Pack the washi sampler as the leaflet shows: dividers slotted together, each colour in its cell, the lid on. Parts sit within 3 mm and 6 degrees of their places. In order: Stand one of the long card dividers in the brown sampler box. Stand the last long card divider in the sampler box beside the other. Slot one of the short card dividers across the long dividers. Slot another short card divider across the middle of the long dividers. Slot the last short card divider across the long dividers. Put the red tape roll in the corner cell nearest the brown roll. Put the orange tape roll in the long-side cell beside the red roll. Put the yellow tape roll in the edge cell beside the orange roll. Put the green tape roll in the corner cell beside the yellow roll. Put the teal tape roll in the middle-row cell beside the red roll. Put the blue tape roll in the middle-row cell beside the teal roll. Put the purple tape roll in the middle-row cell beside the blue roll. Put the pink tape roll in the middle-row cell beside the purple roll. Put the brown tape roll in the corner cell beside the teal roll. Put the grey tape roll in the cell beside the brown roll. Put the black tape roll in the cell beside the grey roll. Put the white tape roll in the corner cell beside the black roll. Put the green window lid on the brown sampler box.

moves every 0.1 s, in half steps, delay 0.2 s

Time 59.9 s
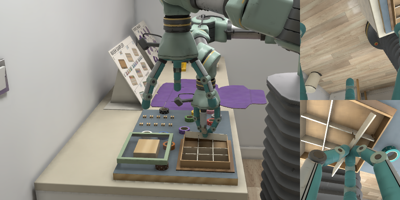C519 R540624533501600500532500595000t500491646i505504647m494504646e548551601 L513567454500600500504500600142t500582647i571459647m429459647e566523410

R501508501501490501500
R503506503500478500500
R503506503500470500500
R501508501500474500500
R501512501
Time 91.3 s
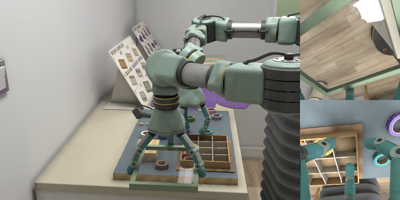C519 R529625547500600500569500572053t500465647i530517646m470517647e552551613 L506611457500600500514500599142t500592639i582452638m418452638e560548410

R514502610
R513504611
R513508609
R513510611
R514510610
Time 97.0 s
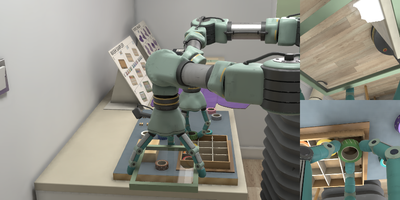C519 R529627539500600500569500572034t500475646i522512646m479512645e549553605 L506611457500600500514500599142t500593639i582452638m418452638e560548410

R503500500t500506498i492496497m507495497
R503502500t500502499i497499499m502498499
Rt500499500i501500500m499500500
Rt500498500i502501500m498501500
R503492503t500497500i503501500m498502500
R504486504t500496500i504502500m497502500
R509482511500502500500t500494500i505503500m495503500
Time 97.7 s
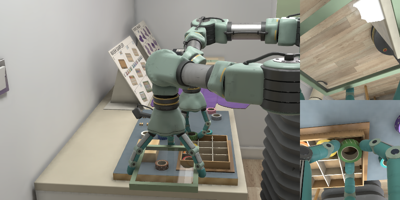C519 R529628539500600500569500572039t500473646i524513646m476513646e549553605 L506611457500600500514500599142t500593639i582452638m418452638e560548410

R520484522500504500500i504503501m495503501
R536490543500510500500
R552498564500516500500
R563504576500520500500i501501500
R566508576500520500500t500499501
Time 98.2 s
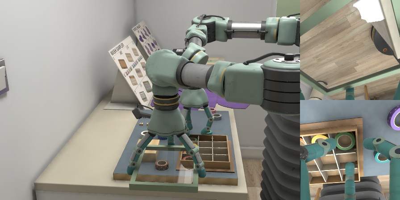C519 R533625544500600500572500570051t500466646i529517647m471517647e552552613 L506611457500600500514500599142t500593639i582452638m418452638e560548410

R552506561500516500500
R535504542500510500500
R519512521500506500500
R509520508
R504518501
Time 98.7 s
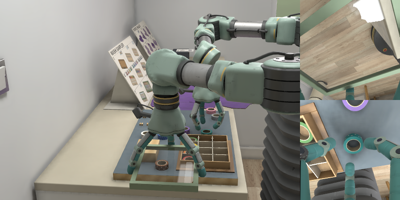C519 R544627558500600500580500560053t500465647i530517647m471517647e559554626 L507611457500600500514500599142t500593639i582452638m418452638e560548410

hold
hold
hold
R501512499t500505500i497498500m504498500
R501524499t500506500i491495500
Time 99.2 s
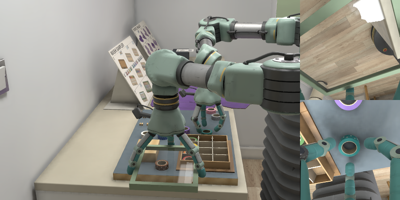C519 R545630559500600500580500560053t500465647i530517647m471517647e559555626 L506611457500600500514500599142t500593639i582452638m418452638e560549410

R501524499t500506500m504498500
R501512501t500506500i496497500m504497500
Rt500505500i497498500m504497500
Rt500502500i499499500m501499500
R503490500t500504498i494496498m505497498
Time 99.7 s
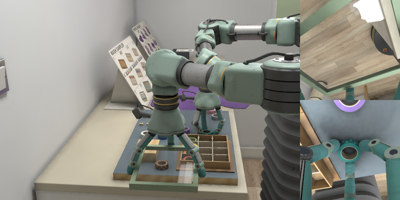C519 R545634558500600500580500560037t500474647i522513647m476514647e559558625 L506611457500600500514500599142t500593639i582452638m418452638e560548410

R503480500t500508497i489494496m510495496
R501466501t500510496i487493494m513493495
R501458499t500506498i492495497m508495497
R500462489
R496472472500502500500
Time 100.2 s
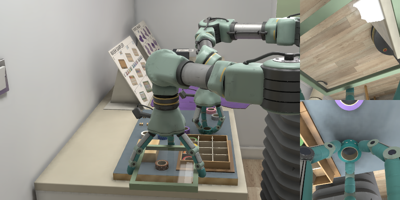C519 R545629558500600500580500560034t500475646i521512646m477513646e559555626 L506611457500600500514500599142t500593639i582452638m418452638e560548410

R492486442500506500500
R487492415500508500500
R485494400500508500500
R485492394500510500500
R485492394500510500500
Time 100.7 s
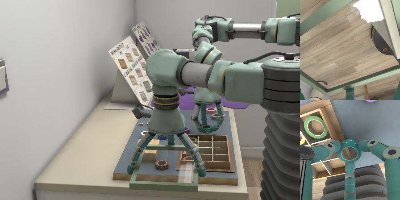C519 R542626545500600500583500556034t500475647i521512647m477513646e552554613 L506611457500600500514500599142t500593639i582452638m418452638e560548410

R485490394500510500500
R485492397500510500500
R483494399499510501500
R483498399499510501500
R485500400499508501500
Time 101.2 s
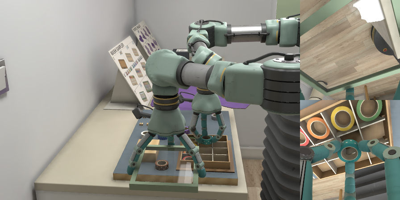C519 R539625523501600501587499550034t500475647i521512647m477513646e546555594 L506611457500600500514500599142t500593639i582452638m418452638e560548410

R488504420499506501500
R493508446499504501500
R498512476
R501516493
Ri491496496
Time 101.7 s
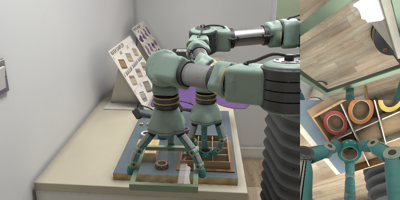C519 R536626504500600500589500545034t500475647i521512647m477513646e544557573 L506611456500600500514500599142t500593639i582452638m418452638e560548410

hold
R501498501
hold
hold
R500498503t500505499i494497498m506497498
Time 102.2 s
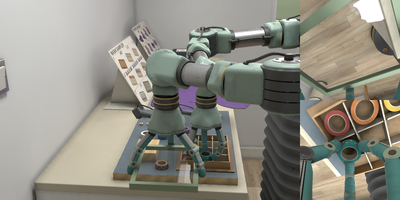C519 R536628504500600500589500545034t500475647i520512646m477513646e544558573 L506611457500600500514500599142t500593639i582452638m418452638e560548410

R499500504t500502499i498499499m502499499
Rt500499500i501500500m499500500
Rt500498500i502501500m498501500
R503492503t500497500i503502500m497501500
R502486504t500495500i503502500m496502500
R496482513t500493500i507504500m495503500
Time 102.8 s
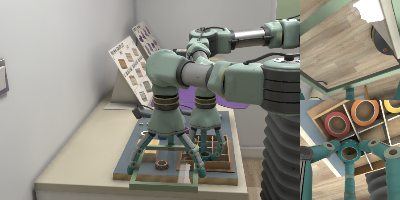C519 R536628504500600500589500545038t500473647i522513647m475514646e544558573 L506611457500600500514500599142t500593639i582452638m418452638e560548410

R488482530
R473486557m498502500
R460490583
R450494599
R447496605
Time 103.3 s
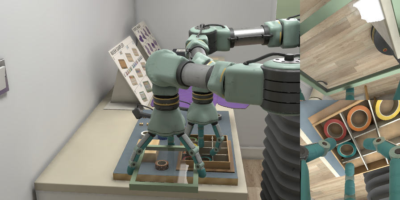C519 R532625510500600500589500545052t500466647i529517647m470517647e544555581 L506611457500600500514500599142t500593639i582452638m418452638e560548410

R447498605
R447502605
R447506605
R447508605
R447506605
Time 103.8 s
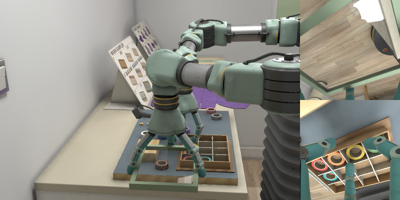C519 R519626533500600500589500545053t500466647i529517647m470517647e547554599 L506611457500600500514500599142t500593639i582452638m418452638e560548410

R449504600 Lt499498501i494503504m507503504
R460512580 Lt499498501
R474518553 Lt499498501
R491518527
R497508511
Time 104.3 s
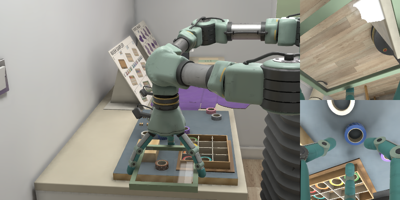C519 R507628554500600500589500545053t500466647i529517647m470517647e550554609 L506611457500600500514500599142t500593639i582453638m418453638e560548410

hold
hold
hold
R501510499t500505500i493496500m507496500
R503524497i491495500m509495500
R503524497t500505500i496497500m504498500
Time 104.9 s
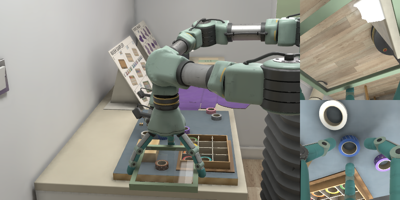C519 R506630556500600500589500545053t500466647i529517647m470517647e551555609 L506611457500600500514500599142t500593639i582453639m418453639e560548410

R503512500t500505500i496497500m504498500
Rt500505500
Rt500503499i495497499m505497499
R504490501t500506497i491495496m509494496
R504482501t500509496i487493494m513492494
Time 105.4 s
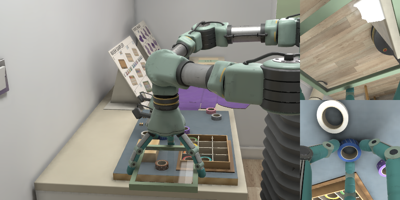C519 R506634556500600500589500545037t500473647i522513647m477513647e550558609 L506611457500600500514500599142t500593639i582453639m418453639e560548410

R501474501
R504474498i489494495m512494495
R511472488
R522470474
R541474448i489493495
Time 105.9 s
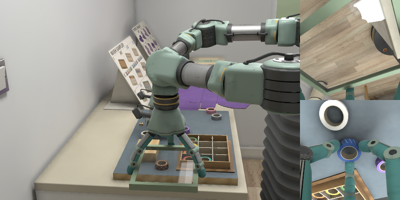C519 R506630556500600500589500545035t500473646i521512646m478512646e550555609 L506611457500600500514500599142t500593639i582453639m418453639e560548410

R559480424
R571484408
R573486403
R575488403
R575492403 Lt499497502i494502503
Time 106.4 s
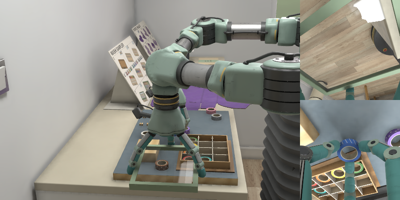C519 R517625541500600500589500545035t500473646i521512646m478512646e548553602 L506611457500600500514500599142t500593639i582453639m418453639e560548410

R574496405
R571500408
R558504428e490520438
R541508451e495526456
R522512477e498522476
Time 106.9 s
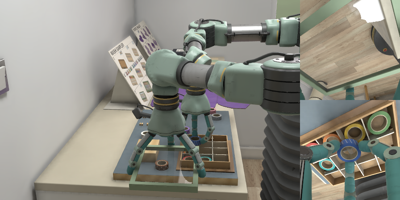C519 R534625520500600500589500545035t500473646i521512646m478512646e545555587 L506611457500600500514500599142t500593640i582453638m418453639e560548410

R510516493
hold
hold
R501498501
hold
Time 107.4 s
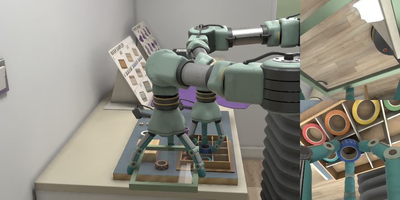C519 R538628515500600500589500545035t500473646i521512646m478512646e544558584 L506611457500600500514500599142t500593640i582453638m418453639e559548410

hold
R503500503t500506498i492495497m510496496
R503502503t500502499i497498499m503499499
Rt500499500i501500500m499500500
R503498503t500498500i502501500m498501500
R503492503t500497500i502502500m497501500
R502486504t500496500i503502500m496502500
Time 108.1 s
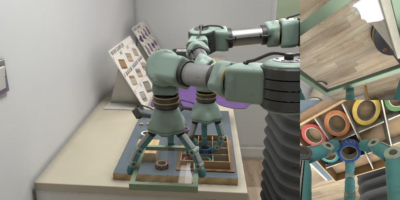C519 R538628515500600500589500545037t500472646i522512646m477513646e545558584 L506611457500600500514500599142t500593640i582453638m418453639e560548410

R499480516t500495500i506504500m494504500
R495482534
R488486568
R481490598i502501500
R479494618
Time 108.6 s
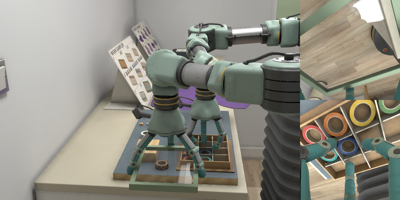C519 R537626518500600500589500545051t500466646i528516646m471517646e545556590 L506611457500600500514500599142t500593640i582453638m418453639e560548410

R478498622
R476504624
R478508622
R478508622
R477506617
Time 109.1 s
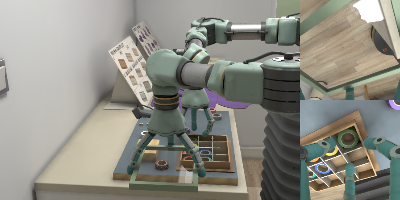C519 R531626545500600500589500545052t500466646i529517646m470517646e552554613 L506611457500600500514500599142t500593640i582453638m418453639e560548410

R483514594
R489520564
R497518533
hold
hold
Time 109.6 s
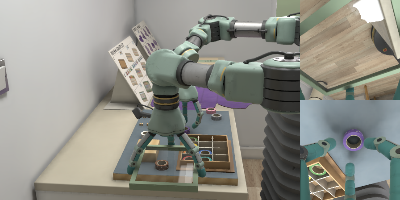C519 R526629566500600500589500545052t500466646i530517646m470517646e559555626 L507611457500600500514500599142t500593640i582453638m418453639e560548410

hold
hold
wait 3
R501498499
hold
hold
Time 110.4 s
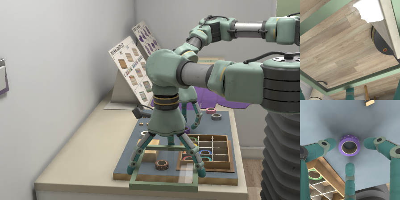C519 R526630566500600500589500545052t500466646i530517646m470517646e559555626 L506611457500600500514500599142t500593640i582453638m418453639e560548410

hold
R501512501t500503500i497498500m503498500
R501524501t500508500i494497500m506496500
R503524500t500503499i495497499m504497499
R503514500t500502500i498499500m502499500
Rt500504500i496498500m504498500
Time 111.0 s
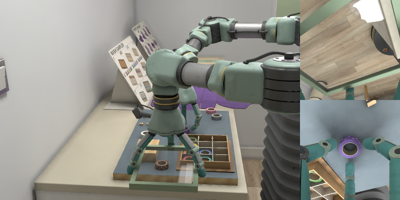C519 R526632566500600500589500545047t500469646i527516647m473516646e559556626 L506611457500600500514500599142t500593640i582453638m418453639e560548410

R503496503t500503501
R503488503t500504500i496498500
R503480500t500501499i497498499m503499499
R503476500t500505498i493496497m507496497
R503474497t500509497i488493495m512493495
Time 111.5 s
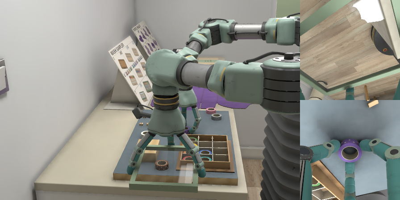C519 R526634566500600500589500545037t500473647i523513647m477513647e559557626 L506611457500600500514500599142t500593640i582453638m418453639e560548410

R507468487
R512464467t500508497
R524470434
R533480404
R538488384
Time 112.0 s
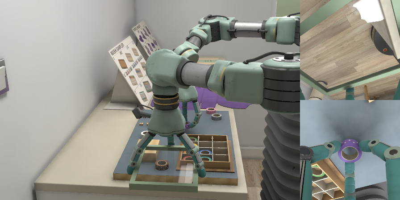C519 R526628564500600500589500545034t500475646i521512646m478512646e559553625 L506611457500600500514500599142t500593640i582453638m418453639e560548410

R539490380
R539492380
R540494386
R532502409
R523508439
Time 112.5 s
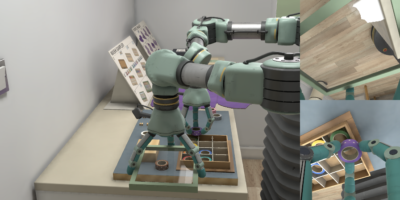C519 R534625540500600500589500545034t500475646i521513646m478512646e550554607 L506611457500600500514500599142t500593640i582453638m418453639e560548410

R512514470
R507516490
R504512501
Lt500498501i493502504
hold
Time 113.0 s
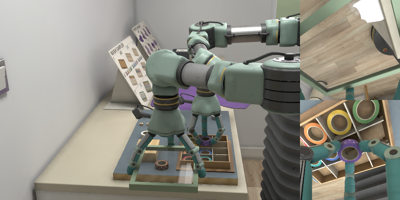C519 R539627526500600500589500545034t500475646i521513646m478512646e546557595 L506611457500600500514500599142t500593640i582453638m418453639e560548410

R501498501
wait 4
R502498504
Ri490493496m511495496
hold
hold
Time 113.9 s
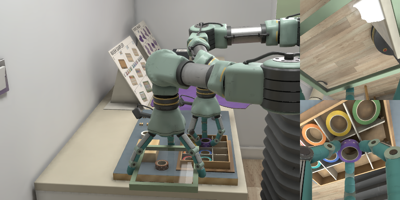C519 R539628526500600500589500545034t500475646i521513646m478512646e546557595 L506611457500600500514500599142t500593640i582452639m418453638e560548410

Rt500506498i492495497m508496497
Rt500502499i497498499m502498499
Rt500499500i500501500m499500500
Rt500498500i502501500m498501500
R501492501t500497500i503502500m497502500
R503486503t500496500i504502500m497502500
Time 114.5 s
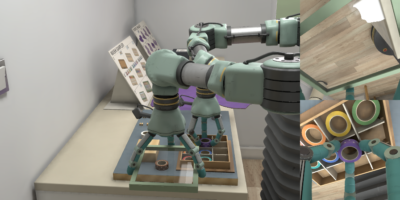C519 R539628526500600500589500545037t500473646i523513647m477513646e546557595 L506611457500600500514500599142t500593640i582452639m418453638e560548410

R506482517t500494500i506503500m495503500
R511486535m496503500
R519488570500496500500i503502500
R525492601500494500500
R530494622500494500500t500499500m499501500
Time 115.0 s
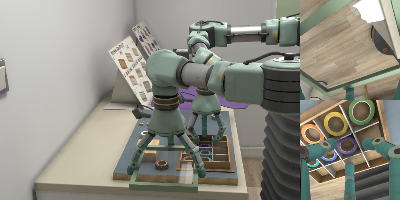C519 R540626529500600500589500545049t500467646i528516647m472516646e547556598 L506611457500600500514500599142t500593640i582452639m418453638e560548410

R530496628500494500500
R530496628500492500500
R530498625501492499500
R530500625501492499500
R530502625500494500500
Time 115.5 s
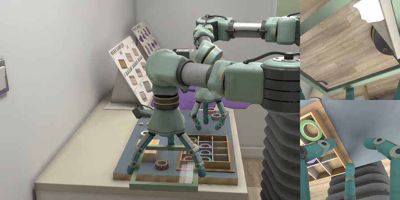C519 R545625557499600500586501550053t500466646i529517647m470517646e560553628 L506611457500600500514500599142t500593640i582452639m418453638e560548410

R530504625500494500500
R530506625500494500500
R530508625501492499500
R530508625501492499500 Li494502503
R530510625500492500500
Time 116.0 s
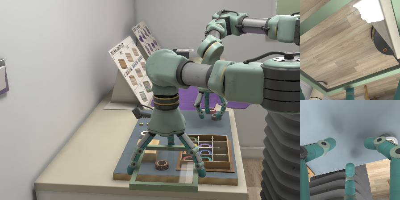C519 R551626586500600499584500555053t500466646i530517647m470517646e583551650 L507611457500600500514500599142t500593640i582452639m418453638e560548410

R530512620500494500500
R525512596501496501500
R516510565503496500500
R508506532
hold
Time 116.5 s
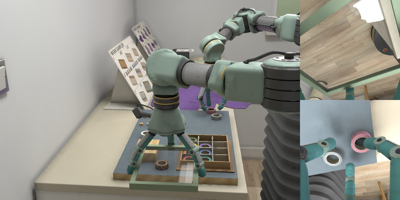C519 R557629612500600499581501559053t500466646i530517647m470517646e605552662 L507611457500600500514500599142t500593640i582452639m418453638e560548410

R503498500500500500500
hold
hold
hold
hold
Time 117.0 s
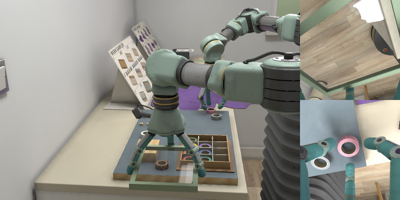C519 R557630615500600500580500560053t500466646i530517647m470517646e606552662 L506611457500600500514500599142t500593640i582452639m418453638e559548410

R500496497
hold
R501496496
hold
hold
R501498499
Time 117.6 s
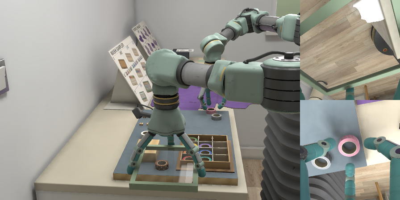C519 R557630614500600500580500560053t500466646i530517647m470517646e606552662 L506611457500600500514500599142t500593640i582452639m418453638e559548410

hold
R501506499t500507500i493496500m506496500
R501520499t500501500i498499500m501499500
R501526499t500504499i493496498m506496499
R501518499t500504500i496497500m504498500
R501506499t500504501
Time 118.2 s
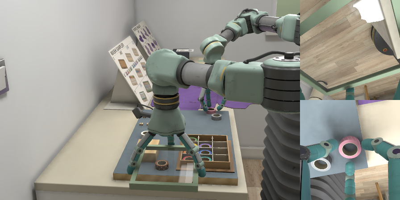C519 R557632614500600500580500560046t500469646i526515647m473515646e605553662 L506611457500600500514500599142t500593640i582452639m418453638e559548410

Rt500503501i497499501m503498501
R503494500i500501500m501500500
R503484500t500503498i495498498m504498498
R501478499t500507497i491494496m509495496
R501474499t500509496i488492494m511493495
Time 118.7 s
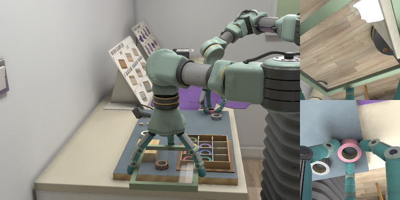C519 R557633614500600500580500560037t500473647i522513646m477513646e605554662 L506611457500600500514500599142t500593640i582452639m418453638e559548410

R500476492500498500500t500508497i489493495
R497478477500494500500
R492480448500486500500
R482482414500478500500e417486465
R476482386500472500500e388486446
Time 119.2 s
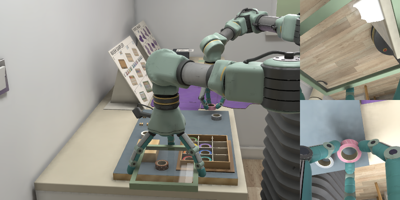C519 R556629610500600500578500563034t500474646i521512646m478512646e602552661 L507611457500600500514500599142t500593640i582452639m418453638e559548410

R473482375500468500500e380484435
R474484373500466500500
R474484373500466500500
R474488373500468500500
R474492373499468501500
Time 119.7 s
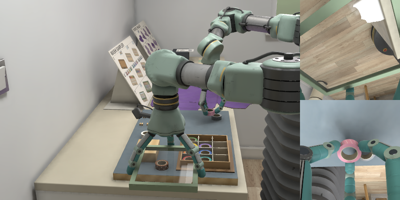C519 R550625583500600500560500580034t500474646i521512646m478512645e577549646 L506611457500600500514500599142t500593640i582452639m418453638e559548410

R473494375499468501500
R473496375499466501500
R474498376500466500500
R476500375500466500500
R479502392497472500500
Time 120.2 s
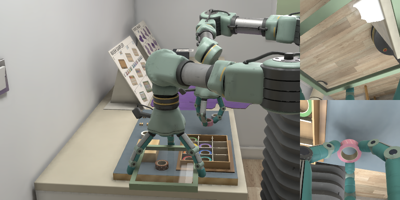C519 R544625555500600501538499593034t500474646i521512646m478512645e556549621 L506611457500600500514500599142t500593640i582452639m418453638e560548410

R484506418497480500500
R490510455499488501500
R498514482
R500512497
hold
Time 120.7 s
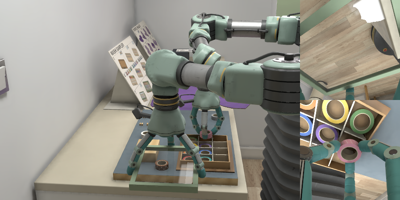C519 R541627537500600500523500597034t500474646i521512646m478512645e549550605 L506611457500600500514500599142t500593640i582452639m418453638e560548410

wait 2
Lt500497501i495503502
R503498503
R504500504
R504500507
hold
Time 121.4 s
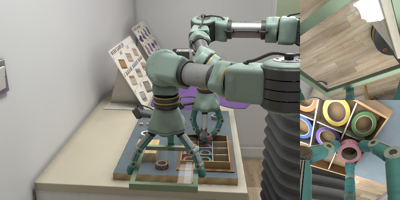C519 R541628537500600500523500597034t500474646i521512646m478512645e549551605 L506611457500600500514500599142t500593639i582453638m418453639e560548410

hold
hold
R501498501t500506498i492495497m508495497 Li494502504m506503503
Rt500502499i497498499m503498499
R500498500t500499500i501500500m499500500
Rt500498500i502501500m498501500
